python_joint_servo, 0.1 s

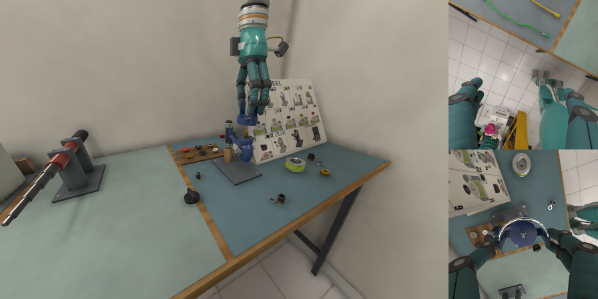R joints 66 90 -51 110 100 -92 -111, 395 -379 212, -1 1 -100, -85 53 2, 73, tips 0 -45 146, 12 46 147, -12 45 147. L joints 58 99 -17 125 -61 108 -33, 290 343 337, 1 0 -100, 10 -100 0, 126, tips 0 75 145, 12 -74 147, -12 -74 147. Torso joints 486. Base. Head -46 26. Camera 172 -66 272, 63 -65 -43, -72 -70 0
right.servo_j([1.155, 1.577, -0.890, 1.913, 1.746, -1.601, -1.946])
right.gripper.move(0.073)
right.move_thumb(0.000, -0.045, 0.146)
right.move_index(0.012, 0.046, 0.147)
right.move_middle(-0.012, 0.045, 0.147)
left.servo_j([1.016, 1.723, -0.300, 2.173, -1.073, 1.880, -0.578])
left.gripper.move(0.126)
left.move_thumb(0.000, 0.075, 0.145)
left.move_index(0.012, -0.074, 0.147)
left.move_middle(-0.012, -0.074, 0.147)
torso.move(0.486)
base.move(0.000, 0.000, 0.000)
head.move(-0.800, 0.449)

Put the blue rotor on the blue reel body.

right.servo_j([1.146, 1.575, -0.931, 1.914, 1.733, -1.557, -1.953])
right.gripper.move(0.058)
right.move_thumb(0.000, -0.027, 0.144)
right.move_index(0.012, 0.031, 0.146)
right.move_middle(-0.012, 0.031, 0.146)
left.servo_j([1.016, 1.722, -0.301, 2.173, -1.074, 1.880, -0.578])
